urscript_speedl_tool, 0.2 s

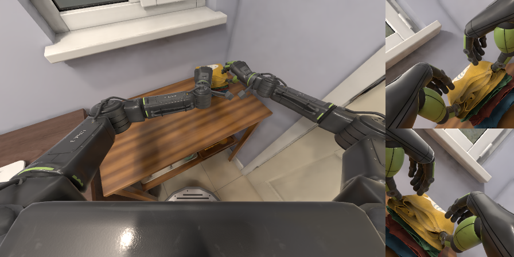R 166 416 576, -33 73 60, -43 -68 59, 28, tips 14 25 124, 21 69 125, 4 68 125, -12 69 121, -27 71 109. L 65 418 544, 4 77 63, -10 64 -77, 29, tips 15 -25 124, 21 -69 125, 4 -69 125, -12 -70 122, -28 -71 109. Base. Head 0 57. Camera 522, 0 84 54, 100 0 0

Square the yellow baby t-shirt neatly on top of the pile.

speedl(in_tool([0.009, -0.019, -0.026, 0.00, 0.00, 0.00]), a=5) # right
rq_move(171) # right
set_thumb([-0.001, -0.009, 0.001]) # right
set_index([0.000, 0.008, -0.001]) # right
set_middle([0.000, 0.009, -0.001]) # right
set_ring([0.000, 0.009, 0.000]) # right
set_little([-0.002, 0.010, 0.000]) # right
speedl(in_tool([0.009, 0.019, -0.023, 0.00, 0.00, 0.00]), a=5) # left
rq_move(174) # left
set_thumb([-0.001, 0.008, 0.000]) # left
set_index([0.000, 0.000, 0.000]) # left
set_middle([0.000, 0.000, 0.000]) # left
set_ring([0.000, 0.000, 0.000]) # left
set_little([0.000, -0.008, 0.000]) # left
set_base([0.000, 0.000, 0.00])
set_head([0.00, 0.00])
